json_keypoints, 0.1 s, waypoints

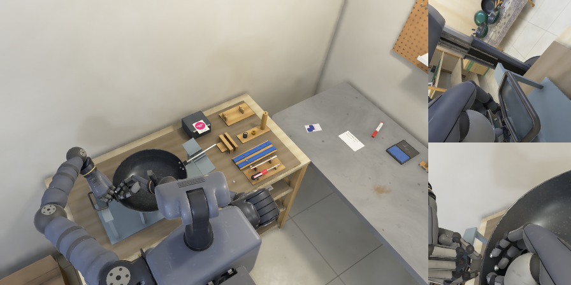R 533 100 185, 6 92 -39, 97 -15 -19, 19, tips 15 27 124, 24 66 125, 4 55 126, -10 40 66, -21 39 59. L 537 148 194, -1 -32 -95, 100 -1 -1, 4, tips 16 -34 124, 16 -60 125, 6 -45 63, -10 -43 56, -22 -42 51. Base. Camera -295 183 1478, 52 -34 -78, -52 -85 2
{"right": {"points": [525.7, -10.5, 231.4, 514.5, 102.6, 188.3, 551.9, 96.9, 180.8], "thumb": [14.7, 27.0, 124.1], "index": [23.7, 66.5, 125.5], "middle": [3.9, 54.7, 125.5], "ring": [-9.7, 40.0, 66.1], "little": [-20.9, 39.2, 59.4]}, "left": {"points": [537.9, 186.8, 307.9, 548.8, 147.9, 194.3, 525.0, 148.1, 194.4], "thumb": [15.5, -33.6, 123.8], "index": [15.9, -60.1, 124.9], "middle": [6.5, -44.6, 63.1], "ring": [-10.1, -43.3, 55.5], "little": [-22.0, -41.8, 50.6]}, "base": [0.0, 0.0, 0.000]}

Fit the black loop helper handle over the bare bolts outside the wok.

{"right": {"points": [527.5, -9.0, 230.3, 515.2, 103.9, 187.2, 553.0, 98.5, 179.6], "thumb": [14.6, 26.9, 124.2], "index": [23.3, 65.9, 124.9], "middle": [3.6, 54.3, 124.9], "ring": [-9.7, 40.0, 66.2], "little": [-21.5, 39.1, 60.0]}, "left": {"points": [536.5, 184.8, 308.0, 545.8, 146.2, 194.3, 525.8, 146.4, 194.4], "thumb": [20.0, -71.8, 103.9], "index": [23.7, -22.3, 103.1], "ring": [-10.2, -43.6, 55.3], "little": [-21.6, -41.8, 50.7]}}
